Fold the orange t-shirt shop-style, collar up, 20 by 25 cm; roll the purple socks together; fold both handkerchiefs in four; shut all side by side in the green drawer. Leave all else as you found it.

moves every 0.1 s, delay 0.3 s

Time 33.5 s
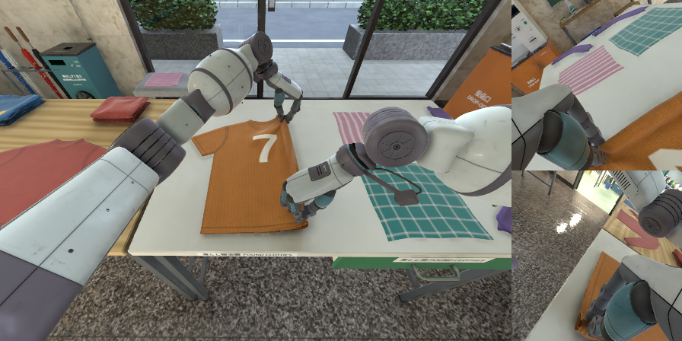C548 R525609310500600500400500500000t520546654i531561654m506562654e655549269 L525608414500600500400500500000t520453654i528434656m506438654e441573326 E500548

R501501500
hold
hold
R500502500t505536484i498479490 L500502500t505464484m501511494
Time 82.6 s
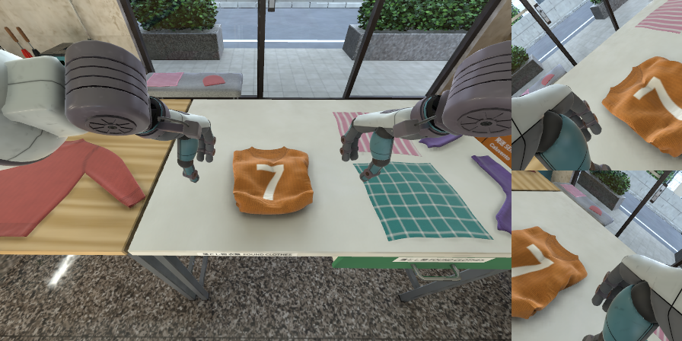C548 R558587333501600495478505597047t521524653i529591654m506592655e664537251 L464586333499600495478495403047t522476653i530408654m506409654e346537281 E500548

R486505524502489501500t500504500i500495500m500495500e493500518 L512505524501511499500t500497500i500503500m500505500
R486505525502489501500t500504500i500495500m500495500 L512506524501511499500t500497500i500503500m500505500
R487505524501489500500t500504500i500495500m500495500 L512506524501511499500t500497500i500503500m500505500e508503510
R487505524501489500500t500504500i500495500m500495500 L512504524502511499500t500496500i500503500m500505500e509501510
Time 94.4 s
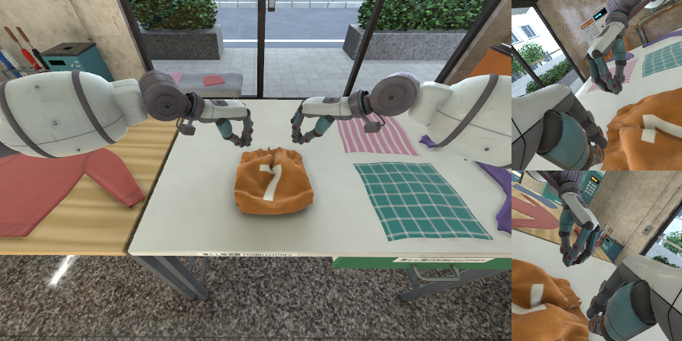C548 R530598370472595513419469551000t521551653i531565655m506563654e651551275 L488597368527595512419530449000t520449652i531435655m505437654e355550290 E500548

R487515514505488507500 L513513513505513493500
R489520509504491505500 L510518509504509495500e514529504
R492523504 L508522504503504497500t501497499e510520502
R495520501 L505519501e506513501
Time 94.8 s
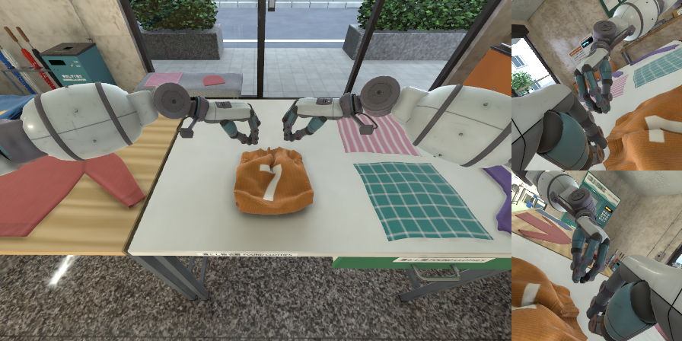C548 R524601377460591513415458531000t521551653i531565655m506563654e645561281 L493601374540591512415541468000t520449652i531435655m505437654e359560293 E500548

R497515499i500498500 L504515499e504509501
R498509499 L502508499500500500500
Ri500498499
hold
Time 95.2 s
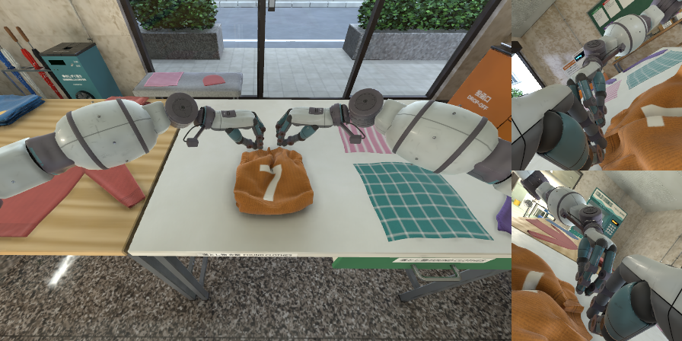C548 R521610379454588512415453523000t521551653i531565655m506563654e640570284 L497609377545588512415547477000t520449652i531435655m505437654e364570295 E500548

hold
R500503500t500502499 L500503500
R500506500 L500506501
R500505500
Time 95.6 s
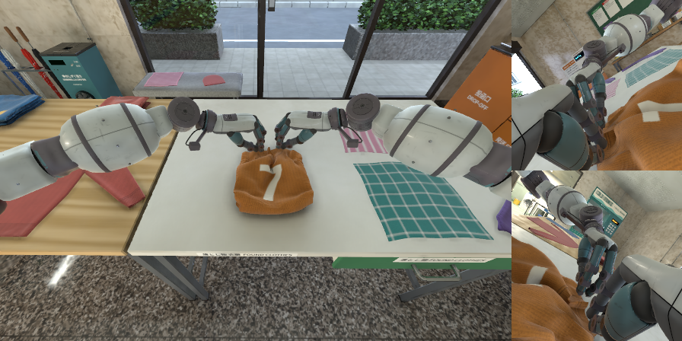C548 R520612379455588513415453523000t521551653i531565655m506563654e639571284 L498611376545588512415547477000t520449652i531435655m505437654e364571295 E500548

Rt501505500i499496500m499496500
R500500500t502516495i499487496m500492498 Lt502490498i499506498m501506499
Rt503527489i498479491m500489495 Lt503478493i499514494m501510496
Rt505533485i498475489m501488494 Lt505467486i498521490m501513494
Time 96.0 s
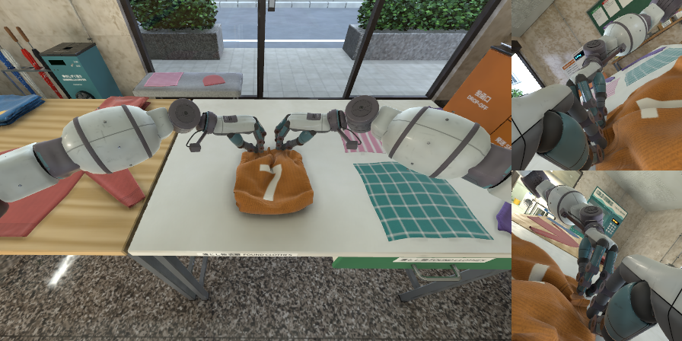C548 R520614379455588513415453523000t521551652i531565655m506563654e639572284 L498612377545588512415547477000t520449652i531435655m505437654e365572294 E500548

Rt505533485 L500501500t505466486i498522490
Ri500475489m502490495 L500502500m502511494
L500502500t502505501i500499500m502496500
Li501499500m501495500
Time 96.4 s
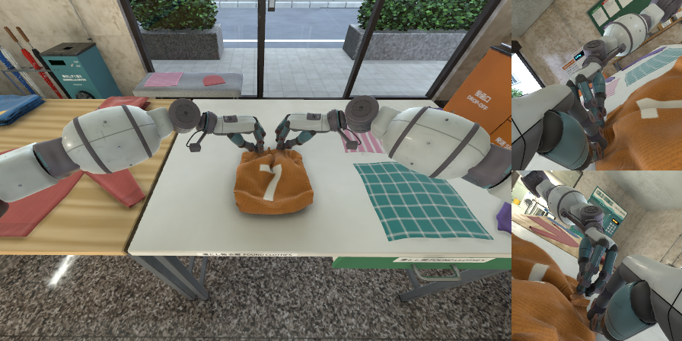C548 R520614379455588513415453523000t519553653i528563655m505560654e639572284 L498612377545588512415547477000t520445652i531437655m505439655e365572295 E500548

L500501500t503484493i500513495m501507497
Lt505471487i498521491m501512495
Lt505468486i498522490m501513495
Li498521490m502512494
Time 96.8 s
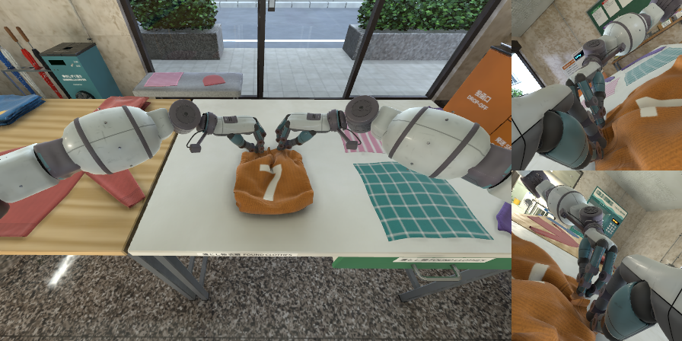C548 R520614379455588513415453523000t519553653i530561655m505559654e639572284 L498613377545588512415547477000t520447653i530434655m505437654e365572294 E500548

Lt506469486i498522490
L500502500
hold
L500502500
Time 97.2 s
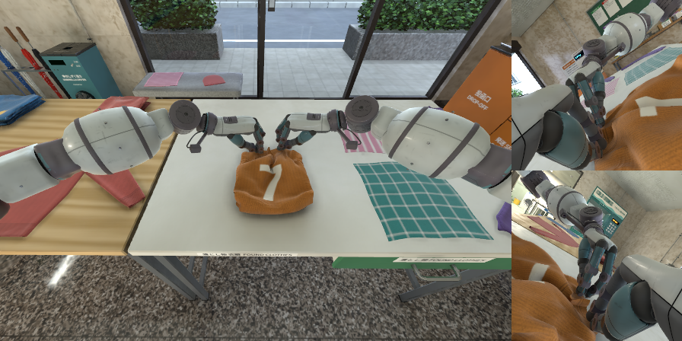C548 R520614379455588513415453523000t519553653i530561655m505559654e639572284 L498613377545588512415547477000t518444652i530436655m504440654e365572294 E500548

hold
hold
hold
L500501500
L500503500
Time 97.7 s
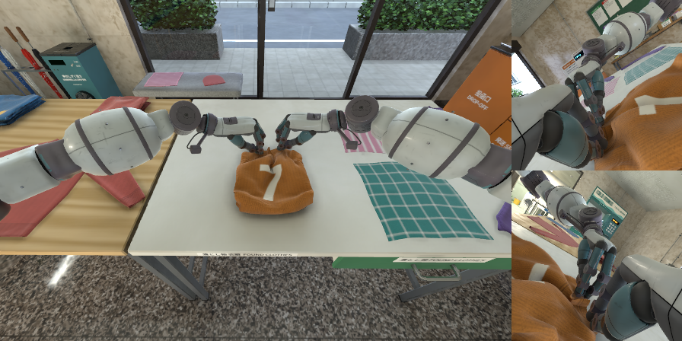C548 R520614379455588513415453523000t519553653i530561655m505559654e639572284 L498614377545588512415547477000t520443652i531436655m506439655e365573294 E500548

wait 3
Rt502498500i500503500m501505500
Ri501504500m501506501
Rt503517494i500488495m501495498
Rt504528489i499479492m501489496
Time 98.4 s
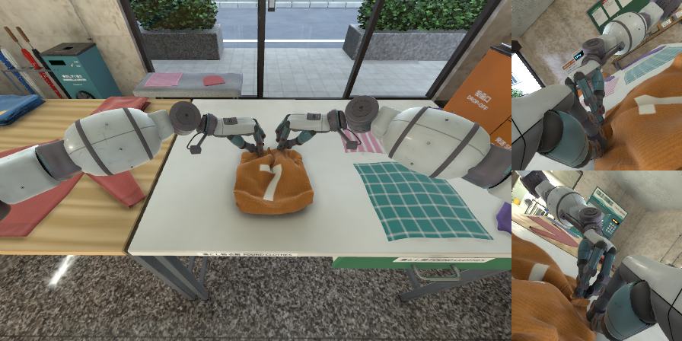C548 R520614379455588513415453523000t519553653i530561655m505559654e639572284 L498614377545588512415547477000t520443652i532436655m506439655e365573294 E500548

Rt505533485i497475489m501487494
Rt506532486i499475489
hold
Rt503496501i502500500m502505501
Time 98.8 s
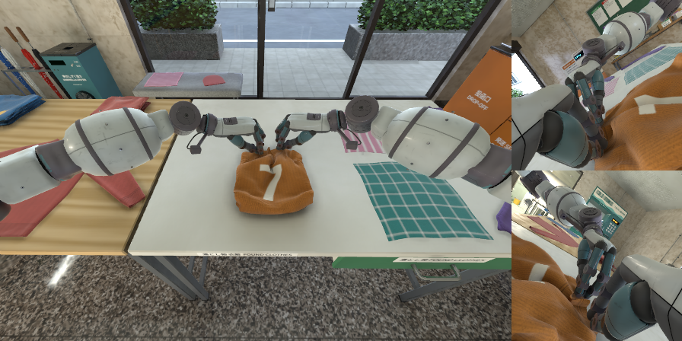C548 R520614379455588513415453523000t517553653i525564655m505561655e639572284 L498614377545588512415547477000t520443652i532436655m506439655e365573294 E500548

Rt502496500i501504500
Rt502496500
Rt503521492i499484494m501491497
Rt505533486i498476490m501486494
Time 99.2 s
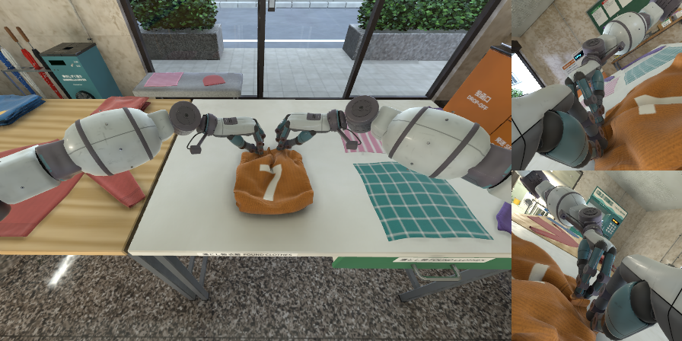C548 R520614379455588513415453523000t519553653i531564655m504562655e639572284 L498614377545588512415547477000t520443652i532436655m506439655e365573294 E500548

Rt505532486i497476490
Rm502489494
Rt507530486i499477489
Rt503495501i501503500m501504500
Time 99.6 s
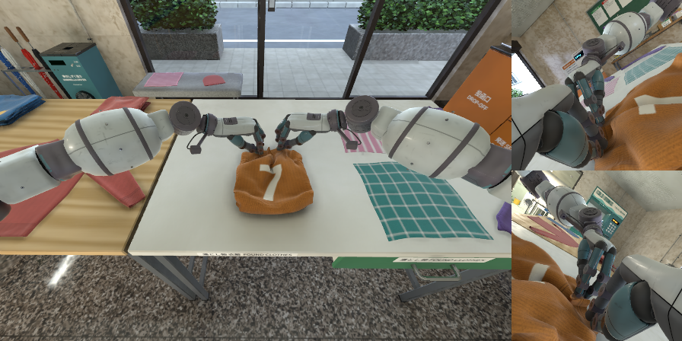C548 R520613379455588513415453523000t518555652i530562655m504561655e639572284 L498614377545588512415547477000t520443652i532436655m506439655e365573294 E500548

Ri501504501
Rt502495500i502504500
Rt502506497i501496498m500499499
Rt501506498i500493498m500495499
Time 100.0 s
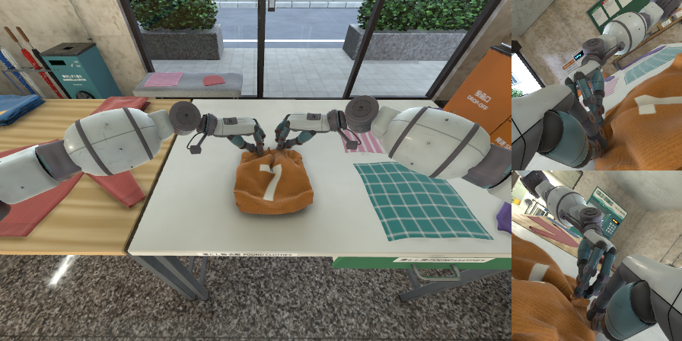C548 R520613379455588513415453523000t518554652i530564655m505563655e639572284 L498614377545588512415547477000t520443652i532436655m506439655e365573294 E500548

Rt502516496i499486496m501491498
Rt504526490i497479492m501488495
R500503500t505532486i497477489m502488494
R500505500t501497501i499503500m500504500
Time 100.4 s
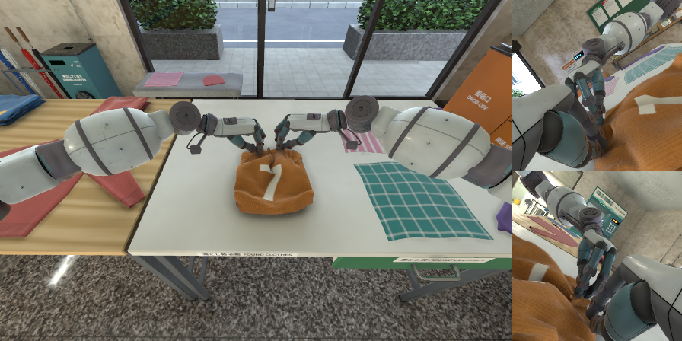C548 R520613379455588513415453523000t519553652i532564655m505563655e639572284 L498614377545588512415547477000t520443652i532436655m506439655e365573294 E500548

R500505501t506522491i501485493m502492496
R500502501t507530487i500477490m501488494
Rt506530486
hold
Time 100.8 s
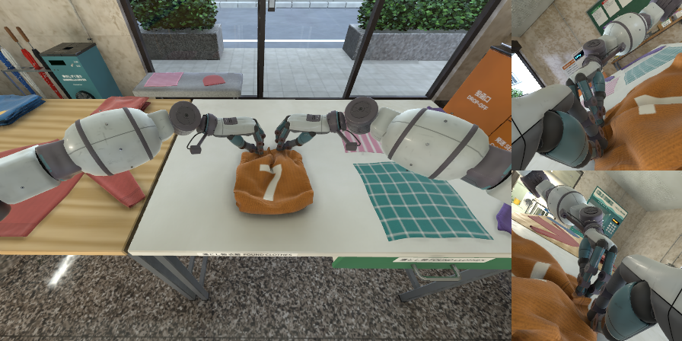C548 R520615379455588513415453523000t518554652i530564655m505563655e639573284 L498614377545588512415547477000t520443652i532436655m506439655e365573294 E500548

Rt508529487i498477489m504489494
hold
R501500499 L499502499
R502500499 L498502499
